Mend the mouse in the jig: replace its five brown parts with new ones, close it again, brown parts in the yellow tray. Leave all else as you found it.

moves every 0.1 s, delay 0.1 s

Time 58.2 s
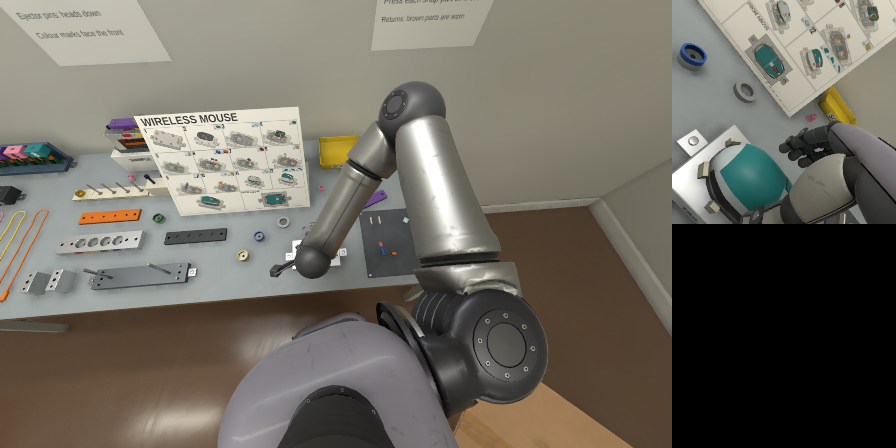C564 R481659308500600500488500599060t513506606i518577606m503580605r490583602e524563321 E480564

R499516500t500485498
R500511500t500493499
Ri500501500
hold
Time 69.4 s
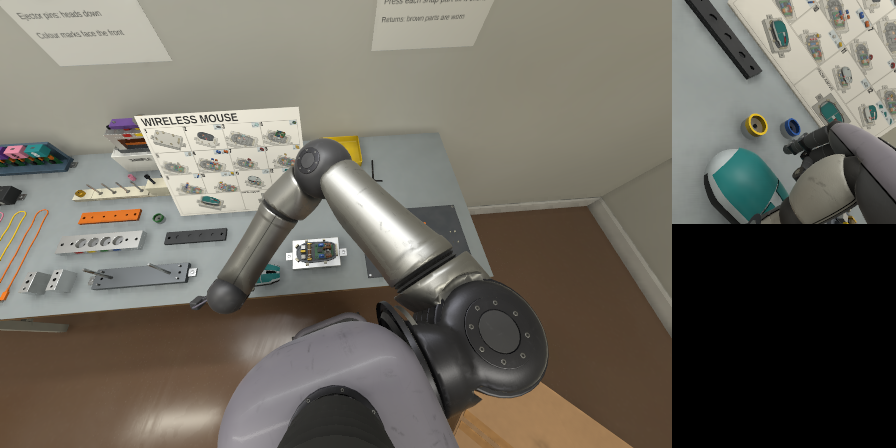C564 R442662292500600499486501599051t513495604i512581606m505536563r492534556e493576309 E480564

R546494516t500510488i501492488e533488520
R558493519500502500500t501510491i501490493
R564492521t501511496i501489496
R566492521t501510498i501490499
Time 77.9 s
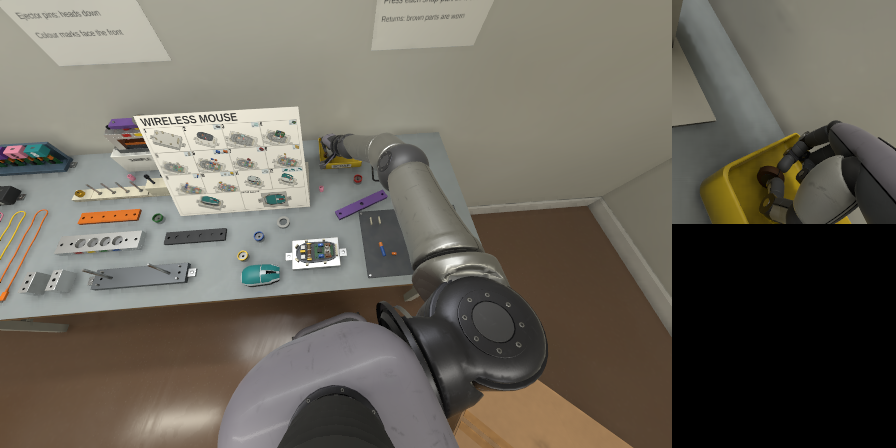C564 R489670403491598518455479587003t515527591i516550592m505537556r492535550e528589320 E480564

R499497499m500500505r500499504
R499491498m500500505r500499504
R500483498
R500476496500499500500r500500502
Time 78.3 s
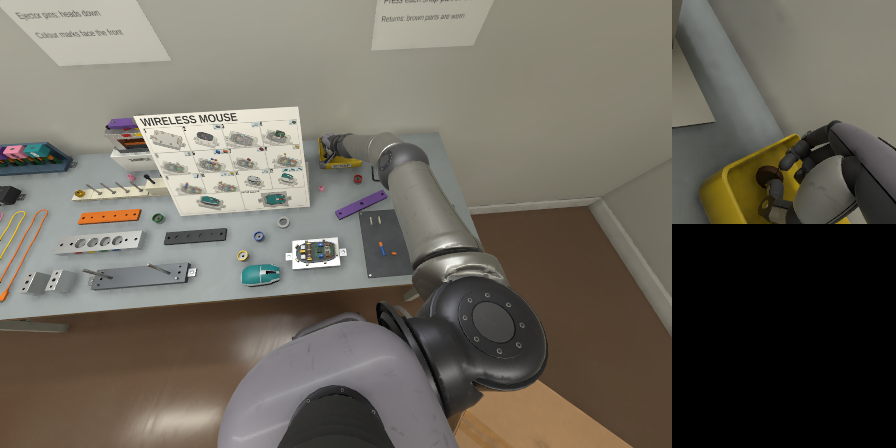C564 R489669403491598519455479587005t514527591i515552592m505537560r492534554e528588320 E480564

R501473492500497500500m500500501
R501479477500492500500
R501487460500486500500
R501493444500481500500
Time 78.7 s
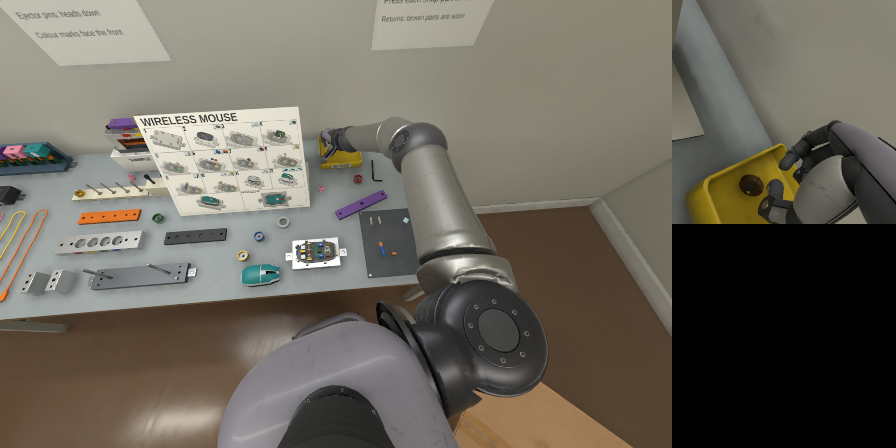C564 R489662401490598518452479585005t514527591i515552592m505537562r492534555e534578322 E480564

R500495435500477500500
R500497431500476500500
R500498430499475500500
R501499430499475500500
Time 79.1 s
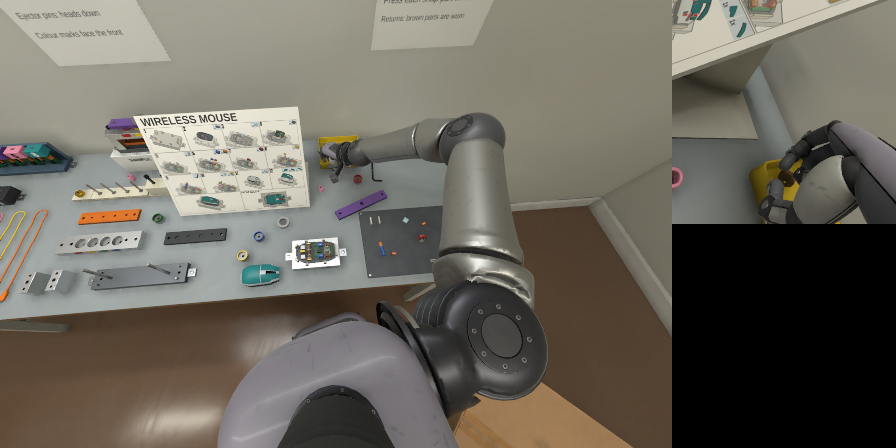C564 R490660380486598515433479571005t514527591i515552592m505537562r492534555e553573319 E480564

R501500430499475500500
R502501429499475500500
R502500429499475499500
R502500430499475499500
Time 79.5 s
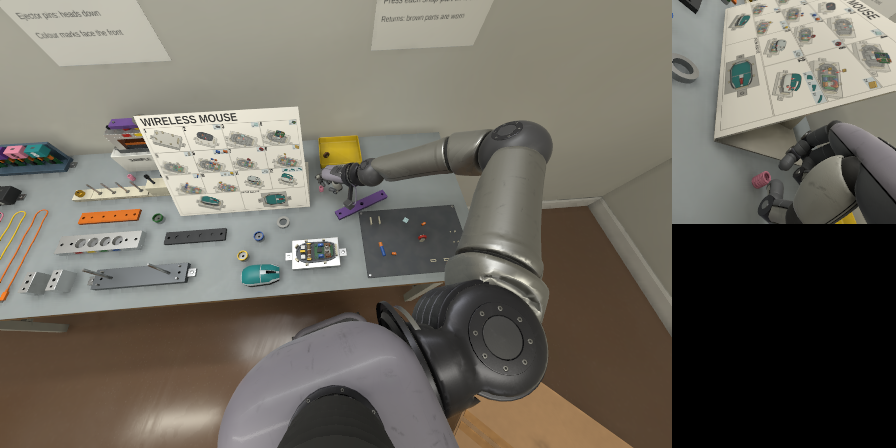C564 R490660356482598510415480548005t514527591i515552592m505537562r492534555e566572314 E480564

R501501430500476499500
R501501431500476500500
R501501431499476500500
R501501434499476500500
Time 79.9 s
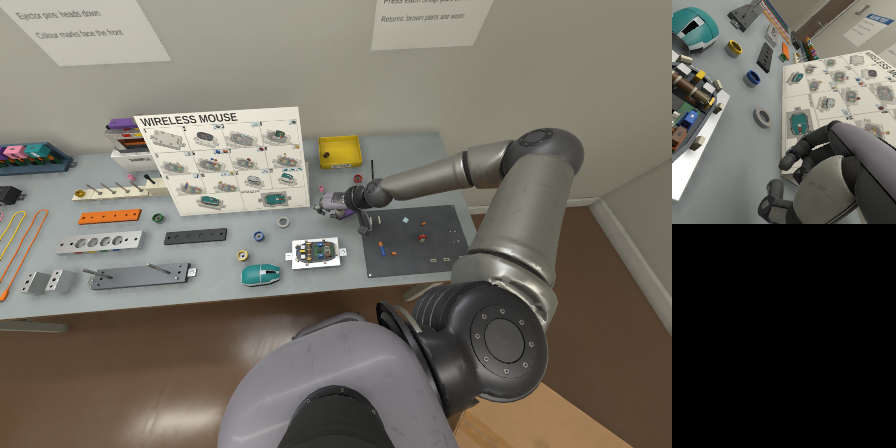C564 R491660331481598505404480521005t514527591i515552592m505537562r492534555e574571309 E480564

R501503438499478499500
R501505452500483499500
R500507467500489500500
R499506483499494500500
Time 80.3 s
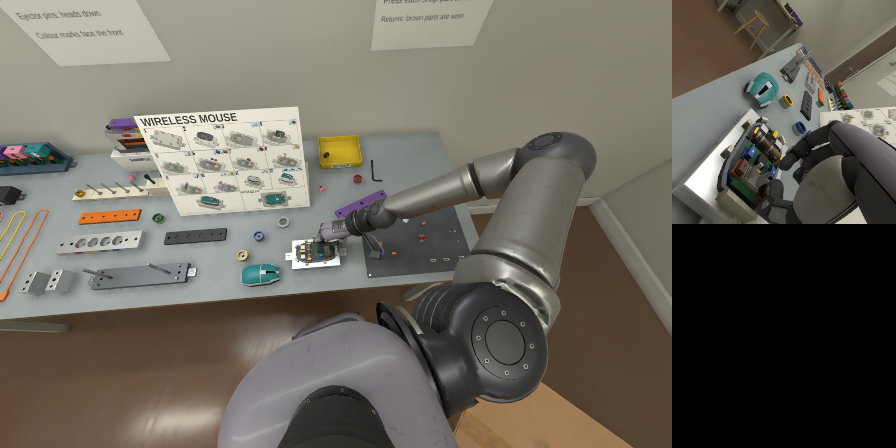C564 R492661310481598500402481496005t514527591i515552592m505537562r492534555e576571308 E480564

hold
hold
hold
hold
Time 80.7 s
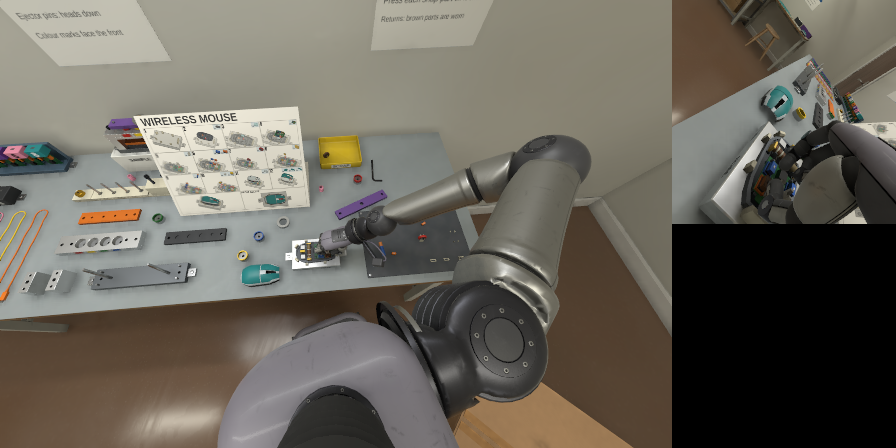C564 R492663306481598498402481491005t514527591i515552592m505537562r492534555e576573308 E480564

hold
hold
R500500501
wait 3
R498505499501500500500
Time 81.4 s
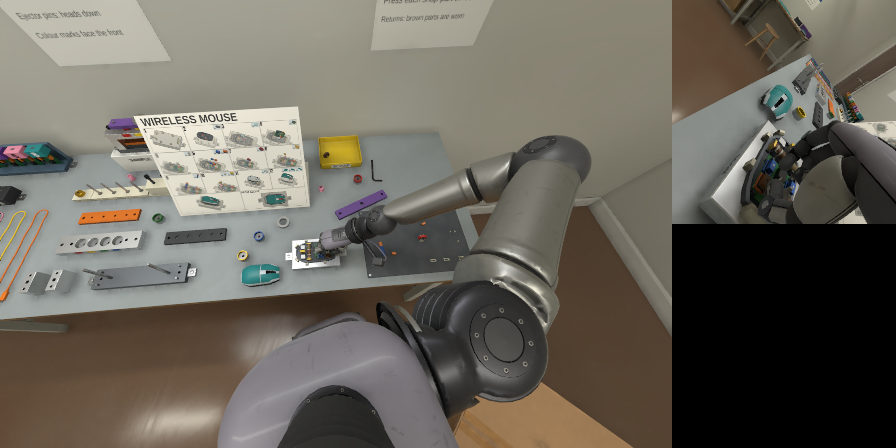C564 R492663306481598498402481491005t514527591i515552592m505537562r492534555e576573308 E480564

R498510498
R498512499
R499509499
hold
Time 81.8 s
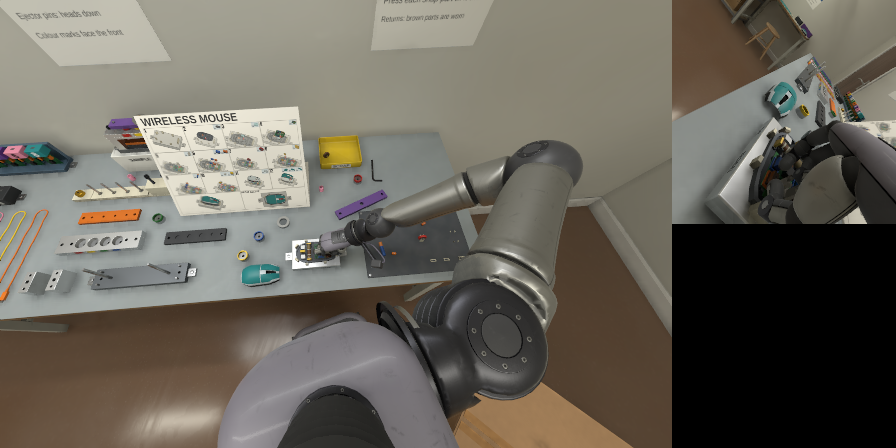C564 R492666306481598499402481491005t514527591i515552592m505537562r492534555e575575308 E480564

hold
hold
Rt500503500i500496500
Rt500504500i500495500
Rt500504500
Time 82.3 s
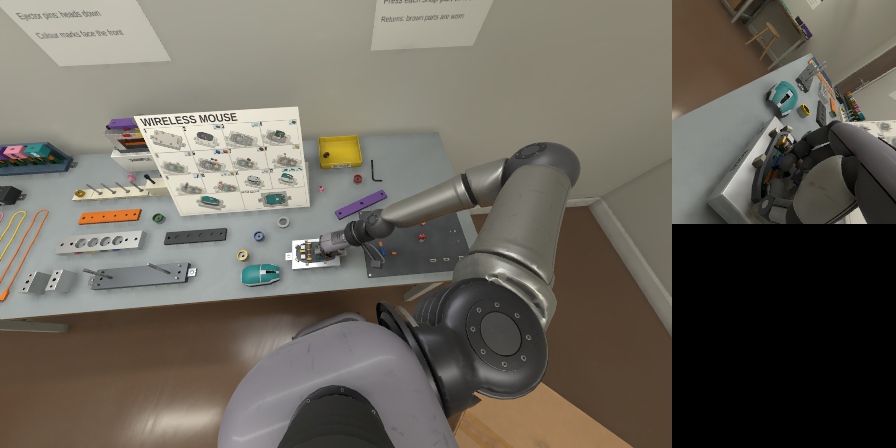C564 R492667306481598499402481490004t514527590i515552592m505537562r492534555e575576308 E480564

Rt500499500
R499502500t501507496i501493496m500500499r500500499
Rt502515491i503485491m500500497r500500497
Rt503522486i504481486
Rm500500497
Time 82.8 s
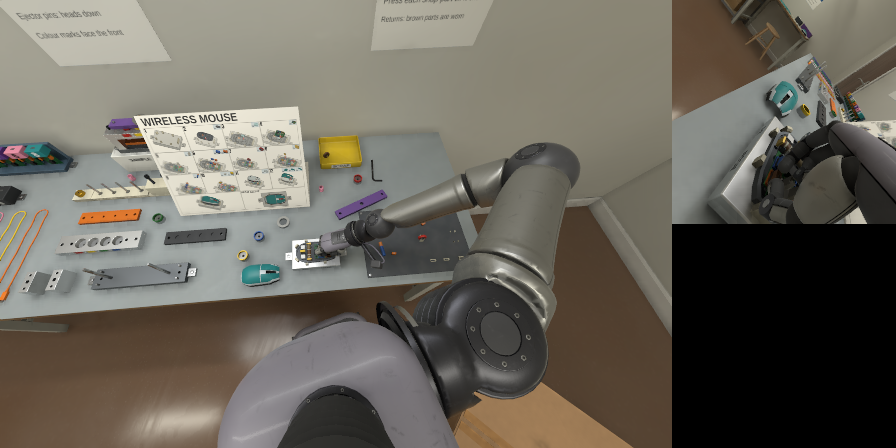C564 R492667306481598499402481490002t514528591i515549592m505537560r492534554e575576308 E480564

Ri504480486m500500497r500500498
Rr500500498
Rm500500497r500500498
hold
R499502499500500499500m500500497r500500498
R499501499500500498500
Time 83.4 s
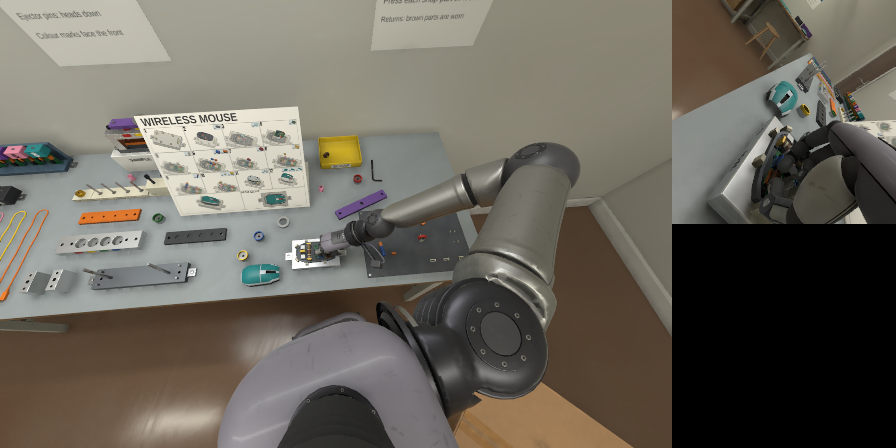C564 R492666306481598499402481491002t514528591i516549592m505537556r492534551e575576308 E480564

R499501499500500496500
R499501499500500495500t503522485m500501498r500501498
R500501499500500495500
R500501499500500495500
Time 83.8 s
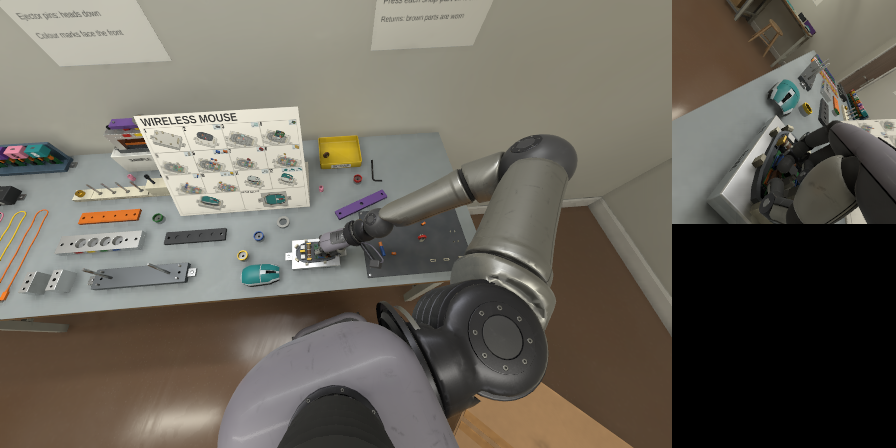C564 R492666306484599499402484491002t514528591i516549592m505537554r492534549e572574310 E480564

R500501500501500495500
R500501499501500494500r500501499
R501501499501500494500
hold
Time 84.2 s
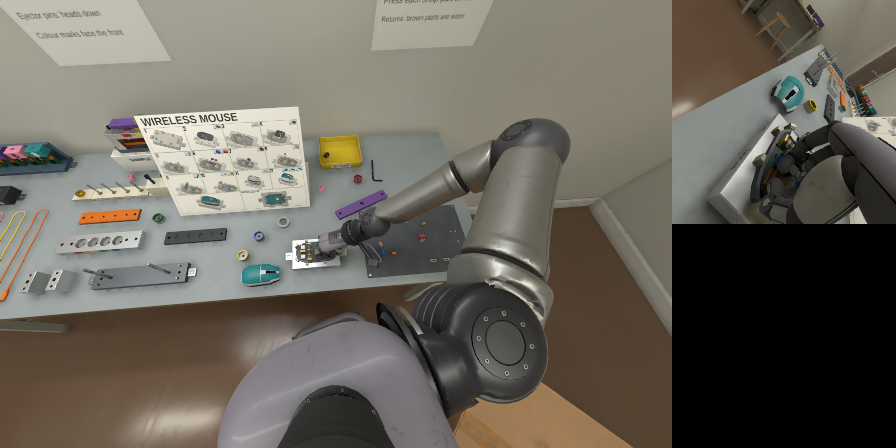C564 R492666306490599500401490490002t515528591i516549592m505538553r492535547e567569313 E480564

R501501500
hold
R501500500
hold
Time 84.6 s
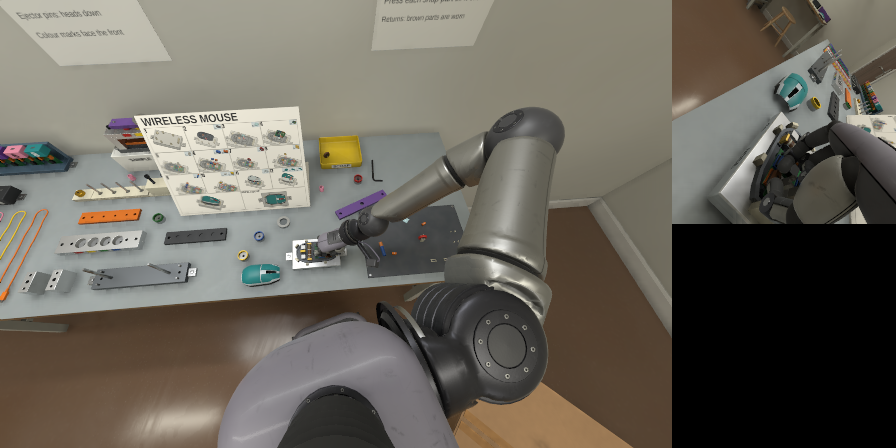C564 R492666306493600500401493490002t515528592i516549592m505538553r492536547e565567315 E480564

R501499499
hold
R501498499
hold
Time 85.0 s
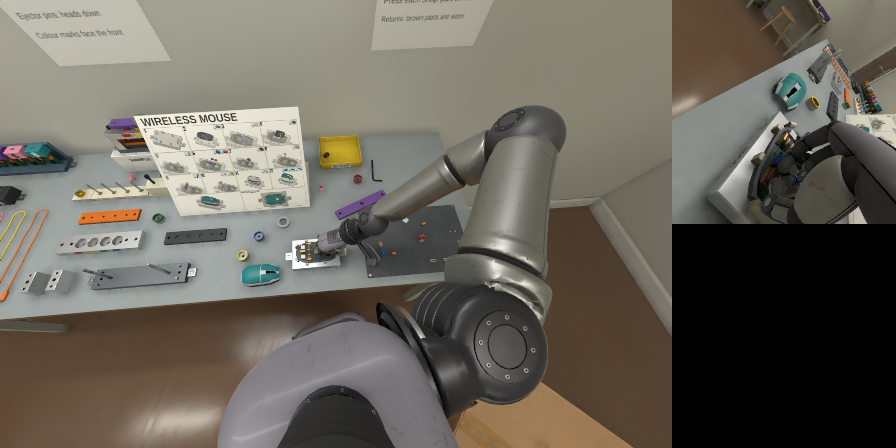C564 R492666306493600501401493491001t513529591i515549592m505538553r492536547e564566315 E480564

R500499497
R500498496
hold
R500498496
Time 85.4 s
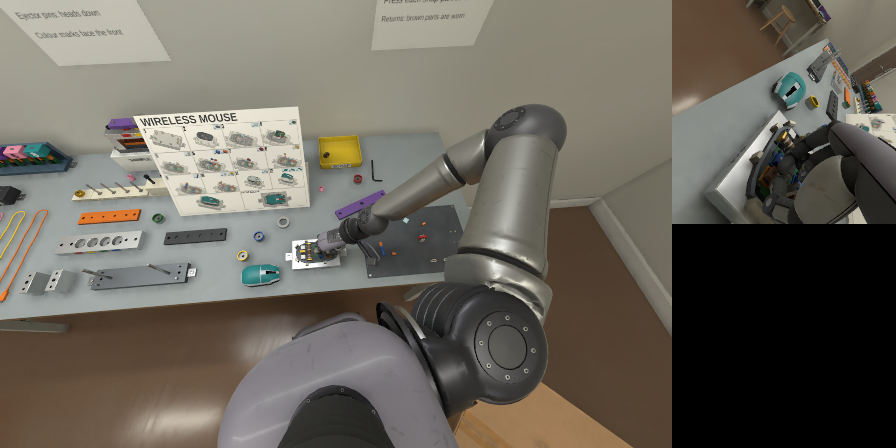C564 R492665306493600500401493491001t513530591i515549592m505538553r492536547e564566314 E480564

hold
R501498496
hold
R500498496
Rt505519487i504482487
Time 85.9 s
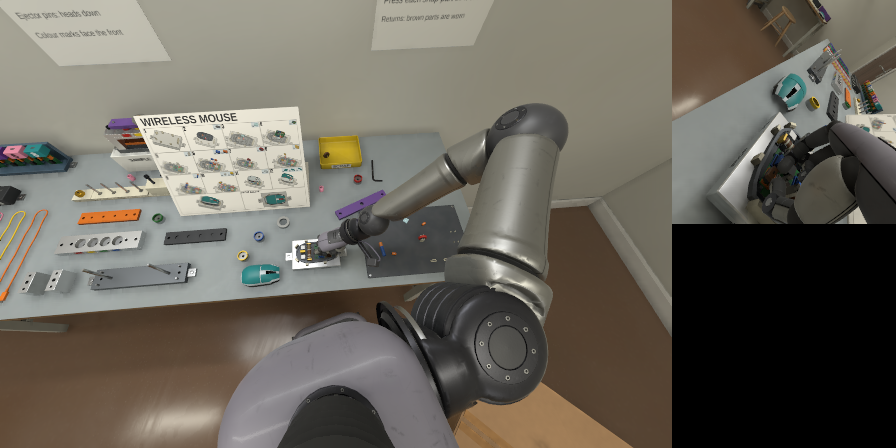C564 R492665306493600500401493491001t513530591i515549592m505538553r492536547e564565314 E480564

R499499500t504515490i503486490r500501499
Rt503510494i502490494m500501499
hold
Rt502508495i502492495
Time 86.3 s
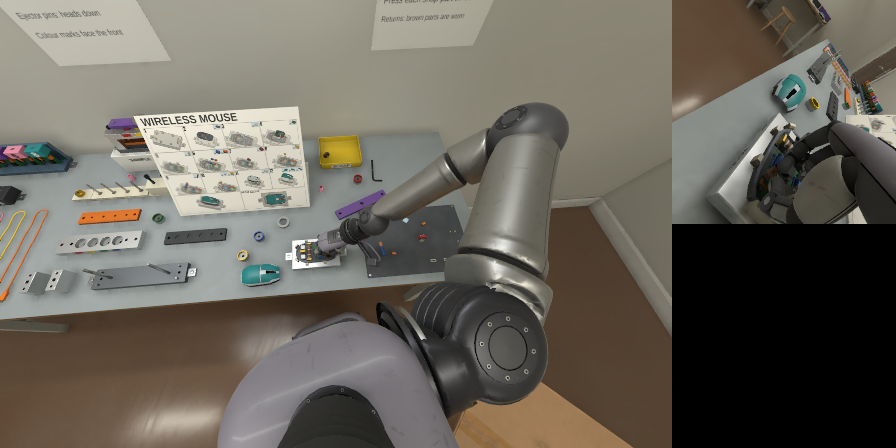C564 R492665306493600500401493491001t515529591i515549592m505538552r492537546e564565315 E480564

R499499499t501506496i501494496r500500501
R499498499t501504497i501495497m500499501
R499496499t500503498i500496497
R500495499t500502499i501497498m500499502r500499501
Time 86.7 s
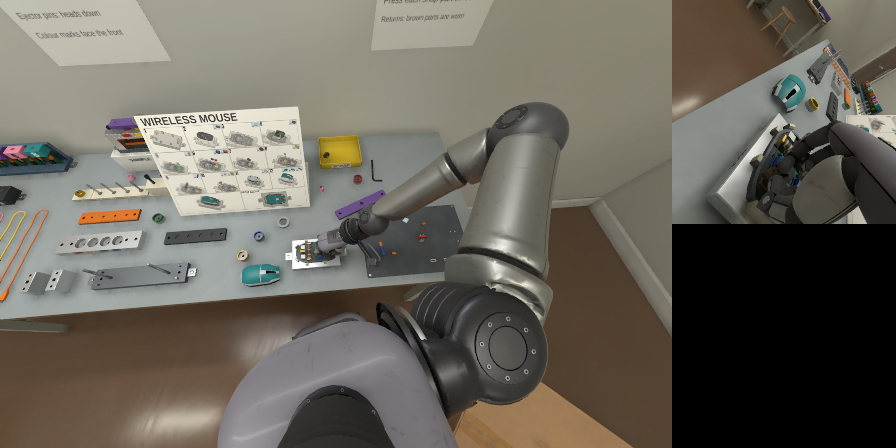C564 R492665306493600500401493490002t516529590i515549592m505538552r492537547e564565315 E480564

R500495500m500500502r500499502
R500495500t499502500i500498499m500500503
R499495500r500499502
R499495499m500499502r500499502
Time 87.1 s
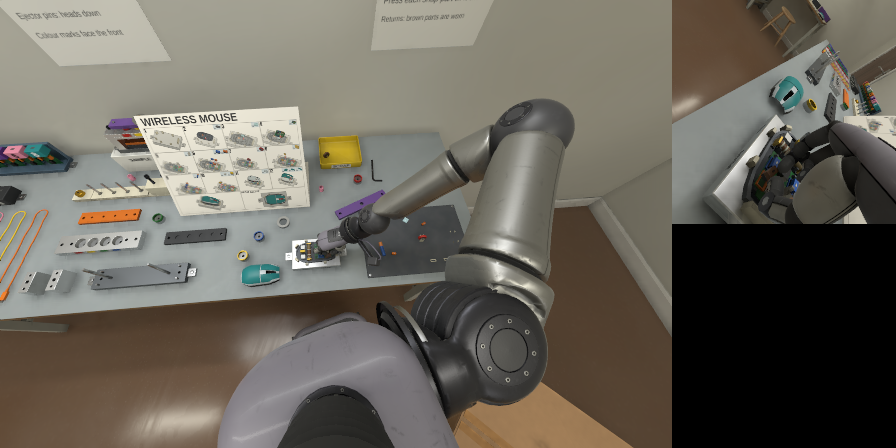C564 R492663306493600500401493490002t515529590i515549592m505538555r492536548e564563314 E480564

R499494499t500502499i500497499m500499502
R499495499
R499495499
hold
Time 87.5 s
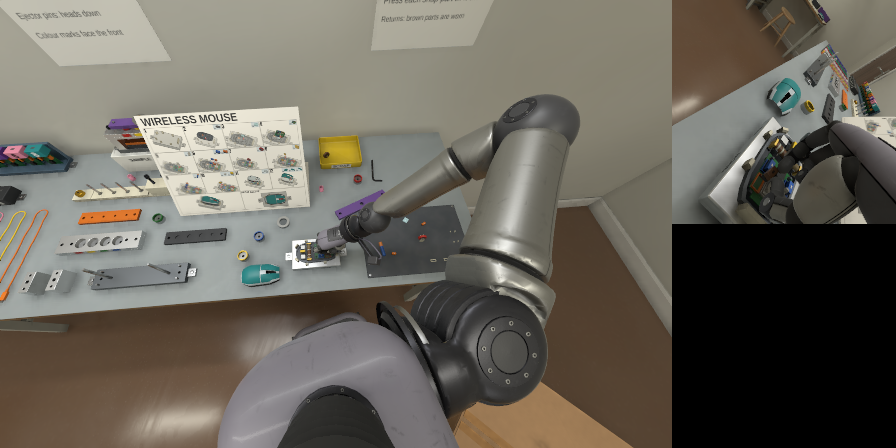C564 R492661306493600500401493490001t515529591i515549592m505537557r492535550e564562314 E480564

hold
hold
R500495505500502500500
R500492512500505500500
R501492525500511500500
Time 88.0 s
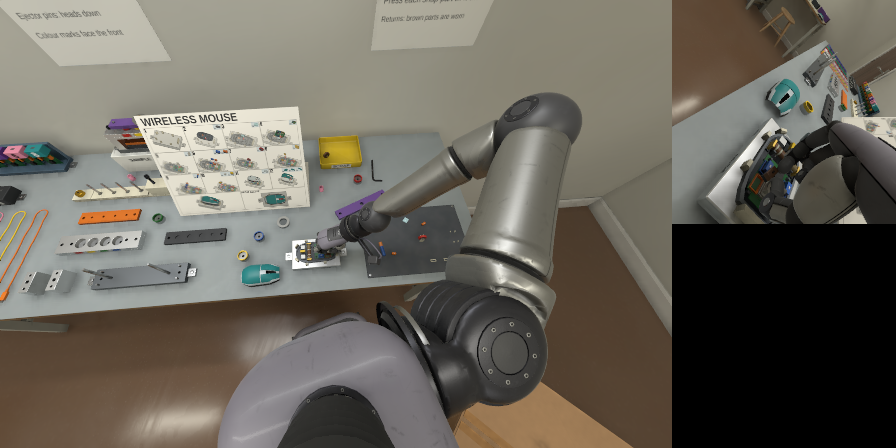C564 R492660306493600500401493491001t515529591i515549592m505536557r492535550e564561314 E480564

R502495538500516501500
R502498548500521501500
R503500553500523501500
R502500554500524501500
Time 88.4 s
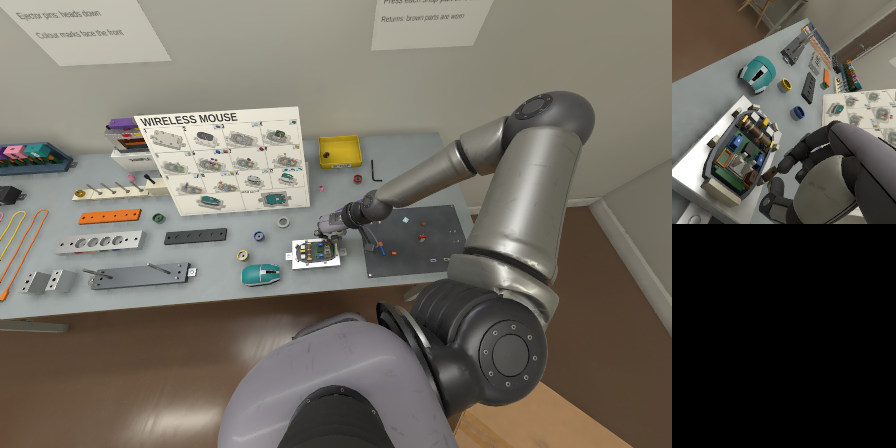C564 R493658318492600501401492508001t515529591i515549592m505536557r492535550e567560313 E480564

R502500555501523501500e499507502
R502500555501523501500
R503500555501524501500
R502500555501524501500
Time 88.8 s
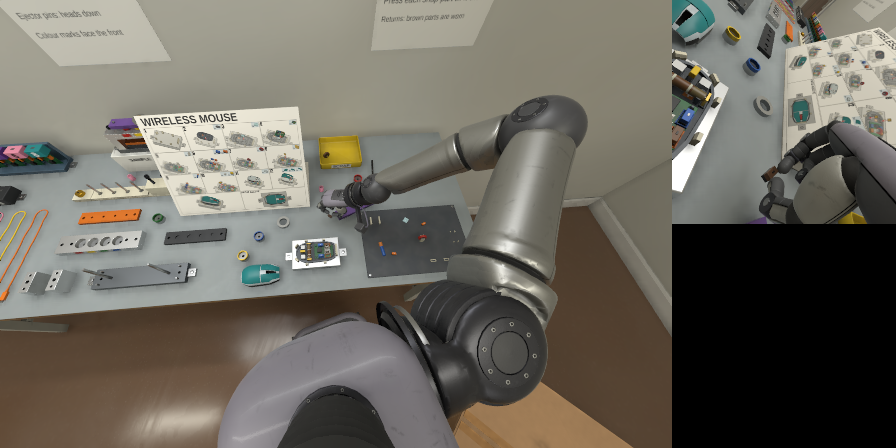C564 R494659337492600503407491536001t515529591i515549592m505536557r492535550e566562313 E480564

R502500555501524501500
R502500555501523501500
R503500555501524501500
R502500555502524501500
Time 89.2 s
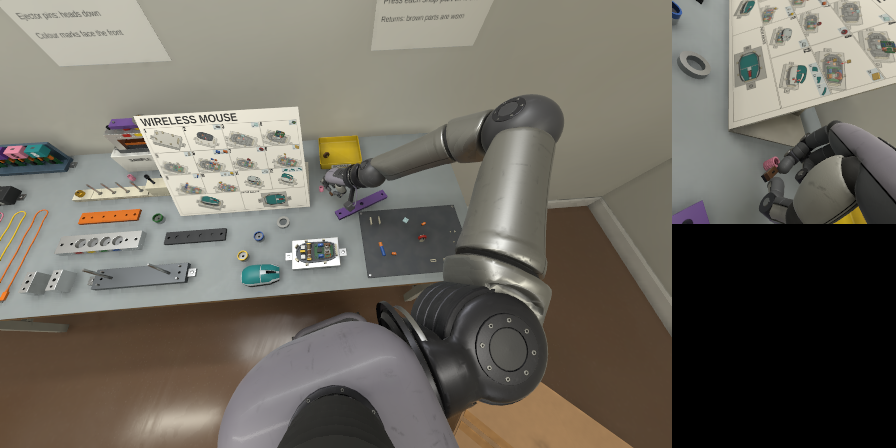C564 R494659357492600506421490561001t515529591i515549592m505536557r492535550e560563316 E480564

R502500554502524501500
R502500554502523500500
R503500554501523500500
R503500554501523500500t501503498i501497498
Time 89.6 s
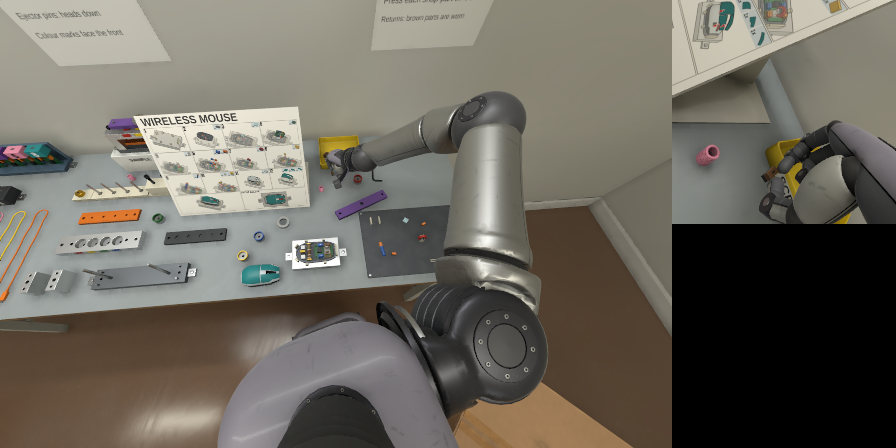C564 R495660377493599509442488580001t515529591i515549592m505536557r492535550e550564320 E480564

R503501554502524500500i501496498m500501499
R503505550502522500500
R502509545502520500500t500504499r500500499
R499516532502514500500
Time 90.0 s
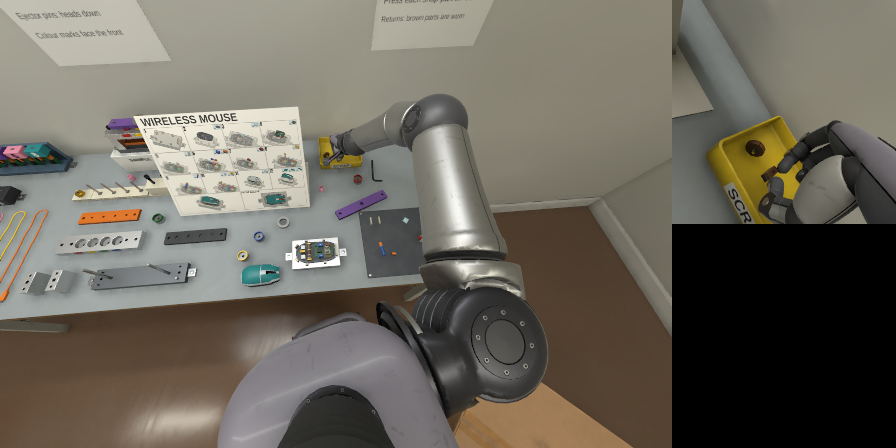C564 R497661396496599512467488593002t515528590i516548592m505537556r492535550e532568322 E480564

R497523519502508500500
R497526507
R499524501t500503499i500497499
R499515499r500500501
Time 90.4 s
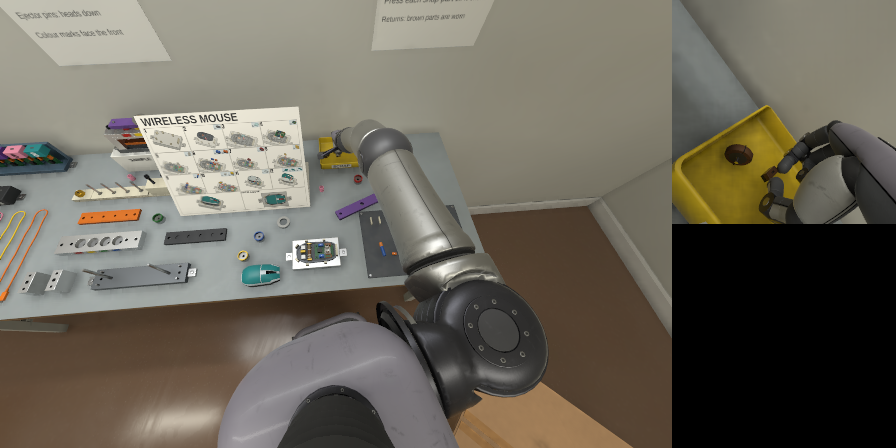C564 R497668405497599513479486597002t515529591i516548592m505537556r492535549e518582319 E480564

Rm500499501
hold
hold
hold
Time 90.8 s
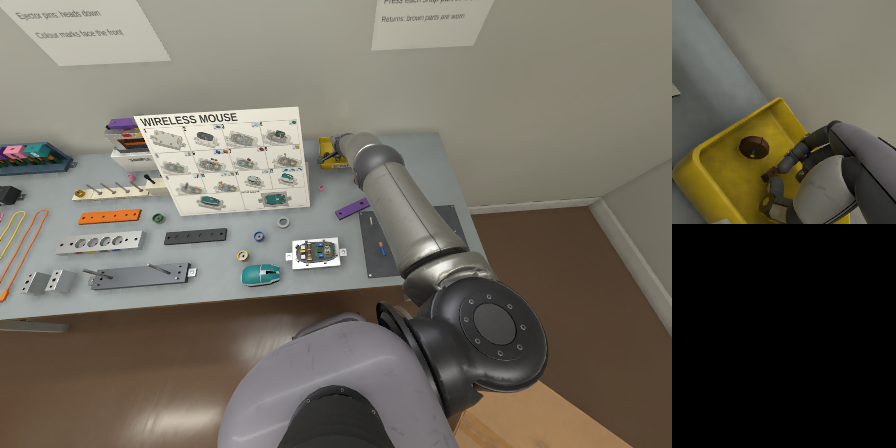C564 R497672405497599514479486597001t515529591i515548592m505537557r492535550e516588318 E480564

hold
hold
R501499498
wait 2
R499498498
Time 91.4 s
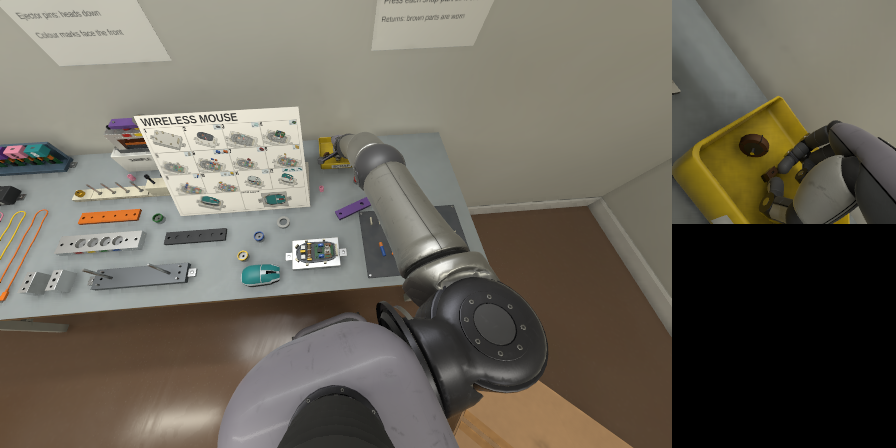C564 R497672405497599514479486597001t515529591i515548592m505536557r492535550e517588318 E480564

hold
hold
Rt500502499i501498499
Rt500501500i500499500
